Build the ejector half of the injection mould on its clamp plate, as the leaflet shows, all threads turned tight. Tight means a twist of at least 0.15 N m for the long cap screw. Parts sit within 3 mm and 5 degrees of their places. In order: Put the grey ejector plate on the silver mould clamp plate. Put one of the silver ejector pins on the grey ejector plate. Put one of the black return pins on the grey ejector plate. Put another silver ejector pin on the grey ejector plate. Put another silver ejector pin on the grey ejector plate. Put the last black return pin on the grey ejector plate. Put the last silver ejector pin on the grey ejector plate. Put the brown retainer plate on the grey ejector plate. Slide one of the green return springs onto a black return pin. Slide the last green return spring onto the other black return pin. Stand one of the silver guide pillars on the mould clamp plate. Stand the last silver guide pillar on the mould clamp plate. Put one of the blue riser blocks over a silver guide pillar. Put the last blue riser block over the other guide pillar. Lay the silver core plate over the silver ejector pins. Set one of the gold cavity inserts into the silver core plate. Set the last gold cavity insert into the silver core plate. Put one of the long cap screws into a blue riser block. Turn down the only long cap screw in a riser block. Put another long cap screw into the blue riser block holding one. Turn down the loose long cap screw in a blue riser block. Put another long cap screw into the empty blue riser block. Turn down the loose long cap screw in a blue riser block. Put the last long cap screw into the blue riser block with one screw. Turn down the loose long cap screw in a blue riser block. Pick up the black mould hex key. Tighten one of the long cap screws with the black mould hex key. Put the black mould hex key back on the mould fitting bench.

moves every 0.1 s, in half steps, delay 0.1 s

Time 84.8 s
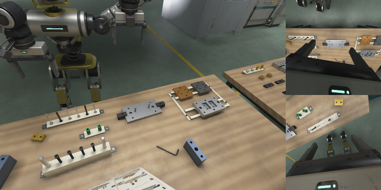C544 R410598366500600500402500482110e339554374 L492579409500600500598500518110e512539477

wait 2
L504502502
L508504504498498501500
L514506507e503510513
L517508512498496501500e504512517
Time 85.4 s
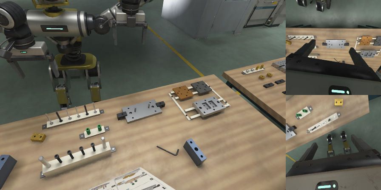C544 R410599366500600500402500482110e339554374 L494580410499600499598501519110e513541478

L521510514497496503500e506518521
L524514517498496504500e509524524
L527520517498496504500e509530524
L527524517497496505500e512536524
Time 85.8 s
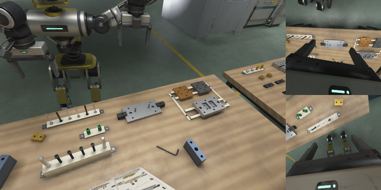C544 R410599366500600500402500482110e339554374 L499583413497600497597504522110e514546483

L524528517498498507500e513540523
L521530516498498507500e514542520
L517536512498500507500e514548517
L513540510496504508500e514552511
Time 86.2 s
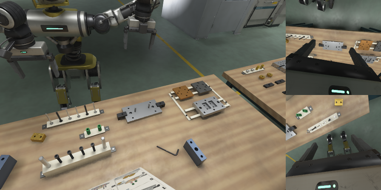C544 R410598366500600500402500482110e339554374 L503588416492600495597509523110e517552486

L509542505498508510500e515552506
L503542500498510507500e515550496
L496544495499512506500e515550490
L491542489499514506500e516550485
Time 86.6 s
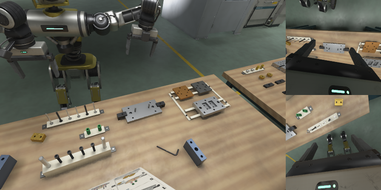C544 R410599366500600500402500482110e339554374 L504599416485599494597516516110e521566488

L487540485498516504500e515546477
L483536483498518501500e514542473
L479532481499522498500e513534466
L478528479500522497500e514528463
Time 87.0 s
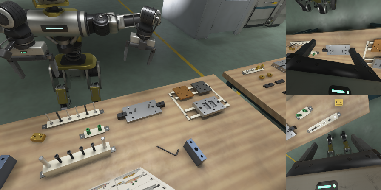C544 R410598366500600500402500482110e339554374 L501606413483598496598517502110e523575482

L478524476501522494500e511520460
L479520478499522493500e510514461
L481516480499522493500
L484512480501520492500
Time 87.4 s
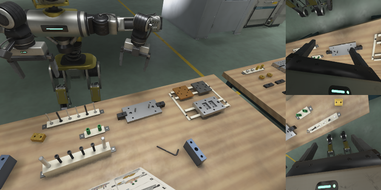C544 R410599366500600500402500482110e339554374 L496611408487599498598513486110e525579474

L485510481500518490500e505502465
Re500496500 L487506485500518490500e503494472
Re501498502 L490504488500516490500e501490476
L493502488500512490500e501494479
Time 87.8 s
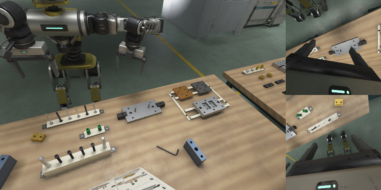C544 R410599366500600500402500482110e339554374 L494612405494600500596506473110e526578467

L494502489501510492500e499494480
L496500493501508494500e499492486
L498500494501506494500e500492490
L499500498499504496500
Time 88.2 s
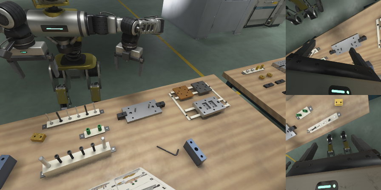C544 R410598366500600500402500482110e339554374 L493613403499600500595501467110e526577464

L499500498
hold
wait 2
B497500503
B489500511
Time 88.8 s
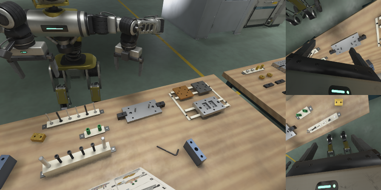C544 R410598366500600500402500482110e339554374 L492613403500600500594500467110e526577464

B478500523
R501498504 L502498506 B466499534
B456498544
L501498504500500500500 B448497553
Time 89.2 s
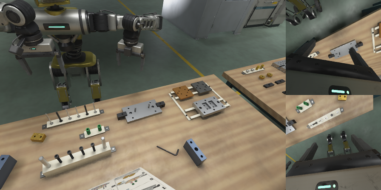C544 R415599375500600500403500476110e343554379 L495613417500600500596500472110e524577480

R500498503 B442497560
B437496565
B433496568
L498500501 B432496570
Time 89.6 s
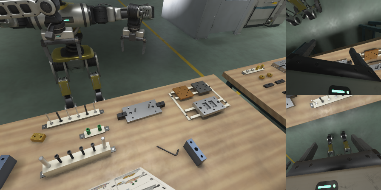C544 R425598408500600500409500458110e355554400 L495613464500600500600500492110e509577539

R500500500 B433496569
B435496567
B439496562
B446497556
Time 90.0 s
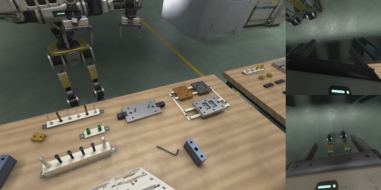C544 R428598443500600500420500440110e361554421 L485613512500600500599500512110e484577587

B454498548
B463498538
R500502497 L502500496 B473499528
B484500517
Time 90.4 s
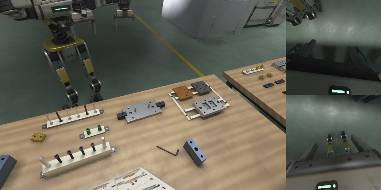C544 R426598466500600500428500430110e363554433 L473613542500600500597500525110e465577613

R501502494 L501502494 B495500507
L502502496 B505500506
B515500513
B525501523
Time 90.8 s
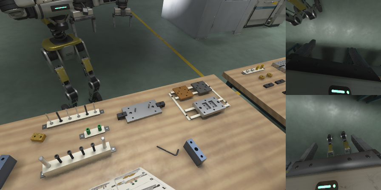C544 R426598468500600500430500428110e364554433 L472613546500600500596500528110e464577615

B534501532
R503500500 L503502500 B542502540
B549502547
B556503553
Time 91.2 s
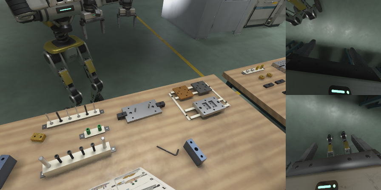C544 R442598466500600500437500422110e383554426 L481613547500600500593500536110e467577615

B561503558
R503502500 L500500500 B565504562
B568504565
B570504567
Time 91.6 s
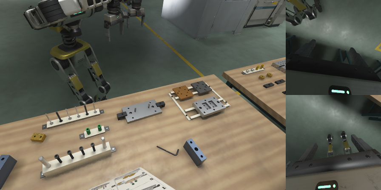C544 R478598466500600500453500412110e434554414 L500612553500600500585500553110e474577617

B571504567
B570505566
B567504564
B564504560
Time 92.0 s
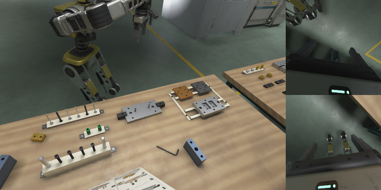C544 R510599471500600500469500405110e469554413 L516612561500600500574500567110e478577619

L498500501 B559503556
B553503551
B546502544
R497498500 B539501536
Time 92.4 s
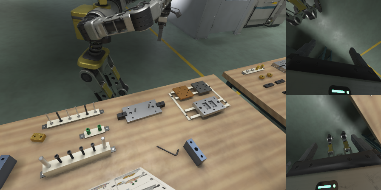C544 R539599482500600500485500401110e509554418 L531613572500600500562500579110e483577623

B531500529
B521500521
L499500498 B511500511
R496498498 L499498498 B504500502
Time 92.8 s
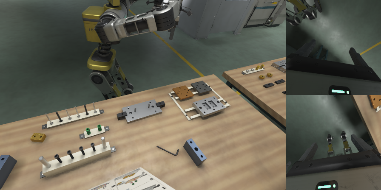C544 R554599490500600500494500400110e529554423 L537613578500600500554500584110e485577625

B503500493
B505500483
B508500474
L503502497 B511500465
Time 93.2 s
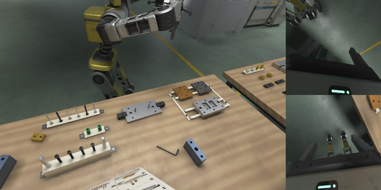C544 R555598487500600500492500400110e529554419 L542613576500600500557500582110e493577623

B514500457
R502502499 B517499448
B519499441
R500500497 L502500499 B521499435
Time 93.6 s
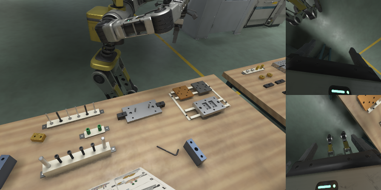C544 R559598475500600500481500402110e525554412 L555613565500600500566500575110e511577618

L502500499500502500500 B523499430
B524498425
B525498421
R499500498 B526498419
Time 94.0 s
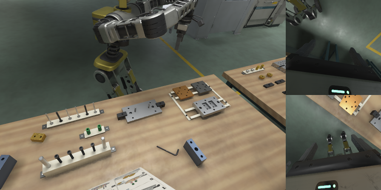C544 R561598452500600500461500408110e516554397 L577613541500600500580500560110e544577602

B526498417
B526498417
B526498417
B526498419
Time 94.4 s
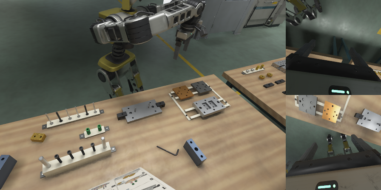C544 R558598425500600500440500420110e500554383 L594613508500600500592500538110e578577575

B525498422
B523498426
B522498430
L498498501 B520499436
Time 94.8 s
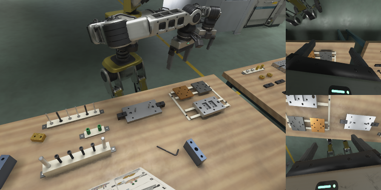C544 R549598401500600500423500436110e483554374 L603613473500600500599500516110e603577543

B518499443
R501500502 B516500450
B513500458
L501500502 B511500466
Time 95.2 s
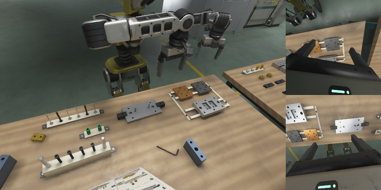C544 R538598385500600500413500451110e469554370 L604613446500600500600500499110e616577515

B508499475
B505500484
R501500502 L500500503500498500500
hold
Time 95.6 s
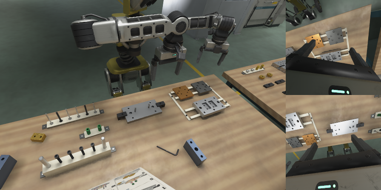C544 R533598378500600500409500458110e462554369 L604613434500600500600500490110e621577502

hold
hold
hold
R485504497 L502512499500512500500
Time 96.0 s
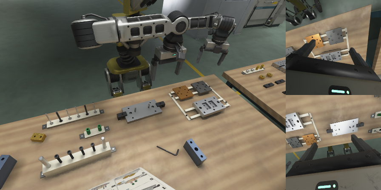C544 R533598379500600500409500458110e462554369 L604613435500600500600500491110e621577502

R465508492 L503528497500526500500
R440514484 L505546493500542500500
R422518481 L506560492500556500500
R403524476 L508574491500570500500
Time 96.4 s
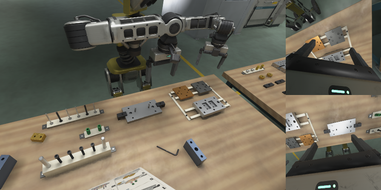C544 R524601377500600500409500458110e451556366 L605620434500600500595500469110e621578503

R390528473 L508584491500580500500
R382528472e380528508 L510584490500580500500
R381528471e380526521 L508576491499572498500
R381528471e383530531 L508564494499558498500
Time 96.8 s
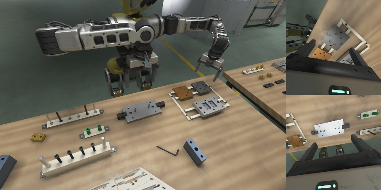C544 R504606372501600500409500458110e432561366 L606635432500600501569501427110e621580502

R381528471e386534541 L506554495500544500500
R381530471 L502540496500526500500
R381530471 L502528499
R381528471 L500514500
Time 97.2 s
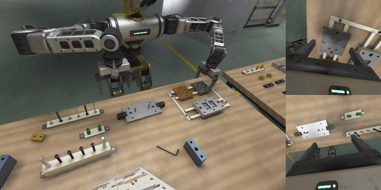C544 R475613365501600500409501458110e402571379 L607648431500600501540501408110e621582500

R382528472 L501504502500500500500
R385528473 L500500500
R389526472
R404524475
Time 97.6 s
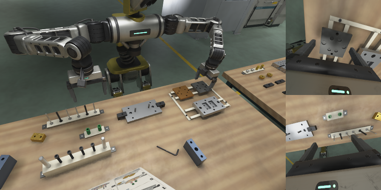C544 R453618360501600500409501458110e389576391 L607649431500600501540501408110e621582500

R422520481
R446512487
R464508491
R483504495
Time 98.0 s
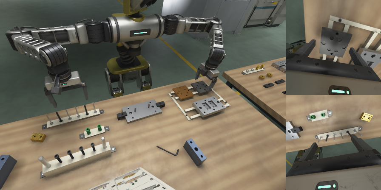C544 R436622356500600500409500458110e382580402 L607649431500600500540500408110e621582500

hold
hold
hold
hold
L499512498
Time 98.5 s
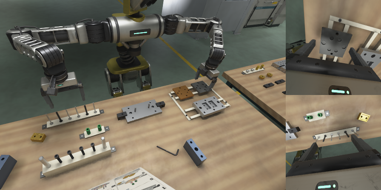C544 R434623356500600500409500458110e381580403 L607649431500600501540500408110e621582500

L499522496498502501500
L499526496
L499522498
L500512500
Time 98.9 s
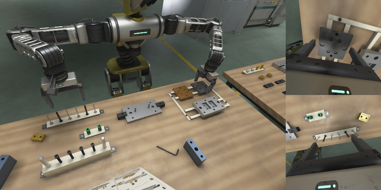C544 R434623356500600500409500458110e381580403 L607654430499600500539500408110e621583499

L500504500499500498460
L500500500499500498460
L500500500500500500460
L500500500500500500490
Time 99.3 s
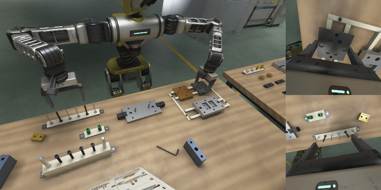C544 R434623356500600500409500458110e381580403 L607654430500600499539500408094e621583499

L500498500500500500490
L497488500500500500490
L493474498
L483458488
L465452479
L442452467e510490456
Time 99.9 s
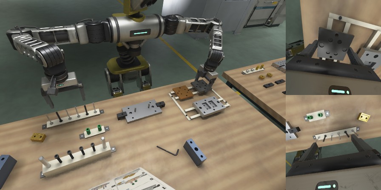C544 R434623356500600500409500458110e381580403 L605649429500600500539500408094e622582497

L423462457e510490430
L409476448e507494407
L398484441e503494389
L393484438e491494378
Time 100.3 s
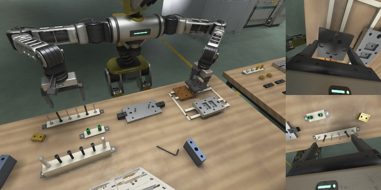C544 R434623356500600500409500458110e381580403 L588643419500600500539500408094e623581478

L391484439e480496374
L391484442e468498376
L392486441e457496380
L391484439e445494382
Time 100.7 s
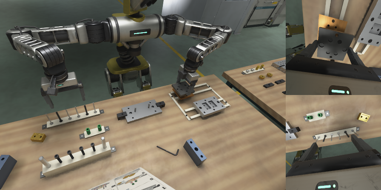C544 R434623356500600500409500458110e381580403 L567641408500600500539500408094e619581458

L391484439e433492389
L391484439e422494396
L392484441e414496405
L394484440e412490417
